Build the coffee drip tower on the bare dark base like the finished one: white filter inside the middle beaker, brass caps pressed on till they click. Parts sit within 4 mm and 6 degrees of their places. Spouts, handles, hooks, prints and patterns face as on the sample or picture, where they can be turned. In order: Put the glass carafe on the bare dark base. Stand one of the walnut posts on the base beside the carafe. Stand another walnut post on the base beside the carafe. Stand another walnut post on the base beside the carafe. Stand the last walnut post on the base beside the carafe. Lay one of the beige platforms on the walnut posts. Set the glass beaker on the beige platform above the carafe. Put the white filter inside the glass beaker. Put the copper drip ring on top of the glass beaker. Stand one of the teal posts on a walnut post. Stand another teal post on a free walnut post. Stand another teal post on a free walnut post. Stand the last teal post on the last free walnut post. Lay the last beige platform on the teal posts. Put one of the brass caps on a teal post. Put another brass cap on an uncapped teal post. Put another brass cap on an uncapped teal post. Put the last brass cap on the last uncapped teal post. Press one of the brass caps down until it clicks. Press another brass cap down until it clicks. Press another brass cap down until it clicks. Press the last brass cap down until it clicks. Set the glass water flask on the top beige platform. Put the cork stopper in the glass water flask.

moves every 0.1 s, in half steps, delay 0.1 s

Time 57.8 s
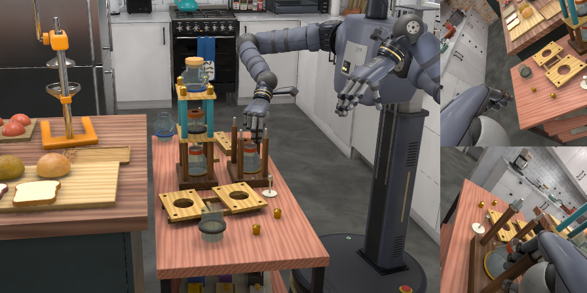C521 R533648648489596473470471409012t515532624i525558626m507559626r490543556l478542551e529591760 L590595562500600500594500533096t515512623i521394624m504394625r487393622l472396602e669602554

R496544504506502498500
hold
hold
R499522501t501507498i498494498m499495497
R500502500t500502499i499498499m500498499
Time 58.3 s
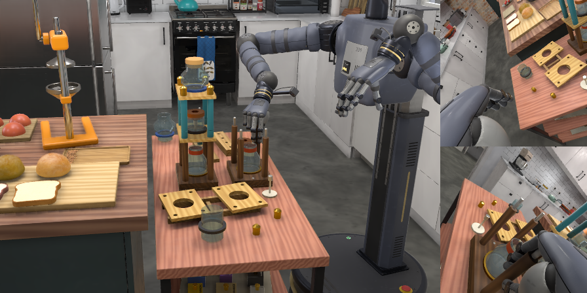C521 R533648648489596473469471409012t515532623i525559626m507559626r490543556l478542551e529591760 L591595562500600500594500533096t515512623i521394624m504394625r487393622l472396602e669602554

R499500499t500499500i500501500m501500500
R500496500t500498500i500502500m500501500
R501480501t500497500i500503500m500503500
R501460501t500496500i500503499m500504499
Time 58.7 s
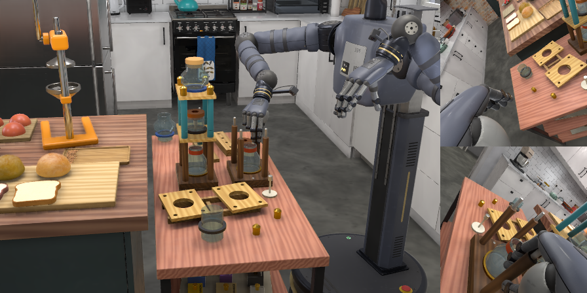C521 R533648648490596475469473409015t515531623i525560626m507560627r490543556l478542551e529590759 L590596561500600500594500533096t515512623i521394624m504394625r487393622l472396602e669601554

R500442500t500489501i500512500m500513499r500500503l501498503e496452501
R500432500t500492501i499510500m500510499r500499504l501497505e496440501
R500430500t500496501i499507500r500498507l500499503
R500432503r500499504l500499505
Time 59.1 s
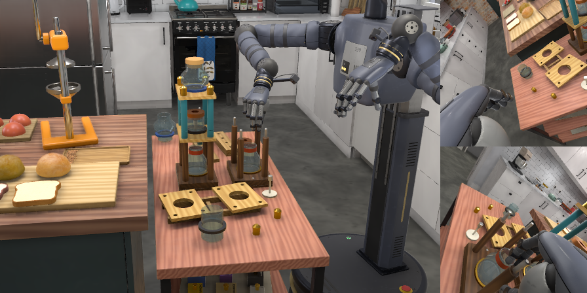C521 R533636648490596475469473409034t514522624i525571626m507571625r490542558l479540553e528580759 L590595561500600500594500533096t515512623i521394624m504394625r487393622l472396602e669601554

R497438511r500501503
R490452528r500500502l501499504
R480472555r500500502
R470492580
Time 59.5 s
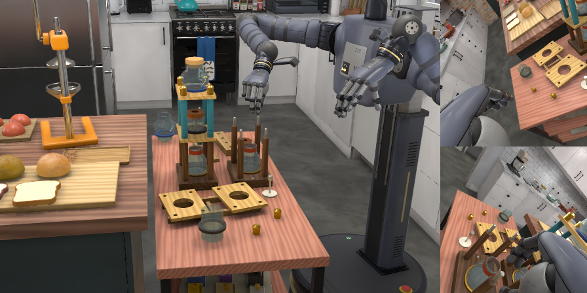C521 R532623651490596476469474409036t514522625i524572626m507572625r490542563l478539558e530570763 L590595561500600500594500533096t515512623i521394624m504394625r487393622l472396602e669601554

R465504593r500499501
R466512592r500499501e553496587
R475512571r500499501
R483510544
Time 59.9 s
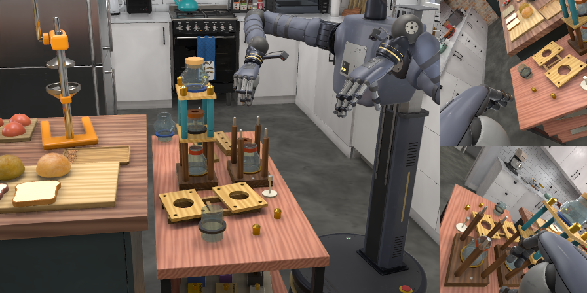C521 R525623670490596475469473409036t514522625i524572626m507572625r490541565l479539559e540569783 L590595561500600500594500533096t515512623i521394624m504394625r487393622l472396602e669601554

R492506521
hold
hold
hold
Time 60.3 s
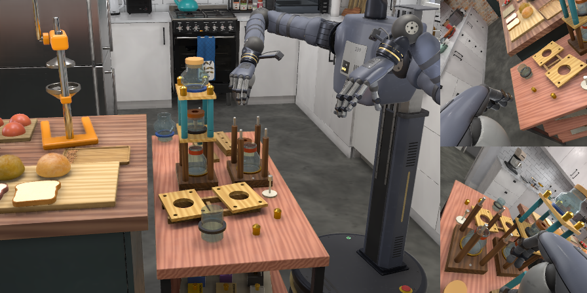C521 R523624676490596475469473409036t514522625i524572626m507572625r490540566l479539559e544569788 L590595561500600500594500533096t515512623i521394624m504394625r487393622l472396602e669601554

R500502500
R500510500e500510500 L500510500e497512500
R500526500e500526500 L500526500e497528500
R500542500e500538500 L500542500e500542500
R500550500e500544500 L500548500e501548501
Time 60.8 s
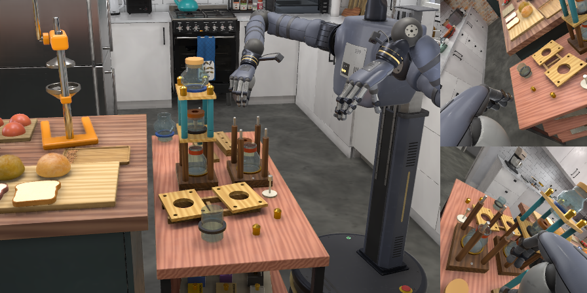C521 R523627676490596475469473409036t514522625i524572626m507572625r490540566l479539559e544572788 L590598561500600500594500533096t515512623i521394624m504394625r487393622l472396602e669605555

R500550500e500548500 L500550500e500550503
R500544500e500544500 L500546500e501546501
R500534500e501538501 L500534500e500534497
R500516500e501524501 L500516500e498516494
